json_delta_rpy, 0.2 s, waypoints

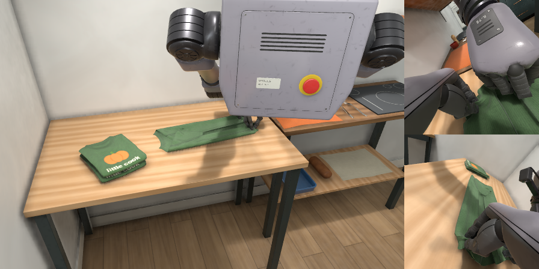R 522 -6 18, -8 0 -100, -23 97 1, 1, tips 14 35 125, 21 50 126, 5 51 126, -11 47 121, -28 48 109. L 621 43 19, -5 -7 -100, -57 82 -2, 0, tips 14 -37 126, 21 -52 126, 5 -52 125, -11 -48 122, -28 -49 109. Base. Camera -694 123 756, 83 7 -55, 9 -100 1

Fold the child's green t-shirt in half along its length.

{"right": {"position": {"x": -4.3, "y": 1.0, "z": 2.0}, "rotation": {"roll": 0.9, "pitch": 0.7, "yaw": 0.0}, "grip": 0.00, "thumb": {"thumb_x": 5.3, "thumb_y": 33.7, "thumb_z": -15.6}, "index": {"index_x": -2.0, "index_y": -19.7, "index_z": -8.9}, "middle": {"middle_x": 0.0, "middle_y": -10.2, "middle_z": -5.1}, "ring": {"ring_x": 0.5, "ring_y": -0.5, "ring_z": -0.2}, "little": {"little_x": -0.4, "little_y": -0.2, "little_z": -0.3}}, "left": {"position": {"x": -4.7, "y": 2.1, "z": 2.0}, "rotation": {"roll": 0.1, "pitch": 0.3, "yaw": -0.1}, "thumb": {"thumb_x": 5.2, "thumb_y": -37.4, "thumb_z": -17.9}, "index": {"index_x": -2.1, "index_y": 20.2, "index_z": -8.8}, "middle": {"middle_x": 0.0, "middle_y": 8.5, "middle_z": -4.0}, "ring": {"ring_x": -0.5, "ring_y": -0.1, "ring_z": -0.3}, "little": {"little_x": 0.0, "little_y": -0.2, "little_z": 0.0}}, "base": {"forward": 0.1, "left": 0.1, "turn_left": 0.0}}
